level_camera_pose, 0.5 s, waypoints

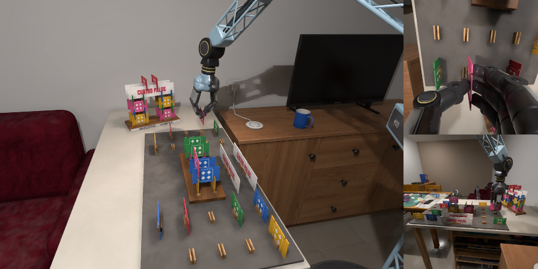R 8 412 1001, -13 99 -2, -97 -13 -20, 0, tips 0 -12 175, 30 8 178, 0 9 178, -30 9 178. Base. Camera 552, 1 47 88, 100 -2 0
R502603500487599498403487480000t500500500i500500500m500500500r500500500 B500500500

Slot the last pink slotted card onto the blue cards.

R505590467488599498403488480000t500510495i500494498m500494498r500494498
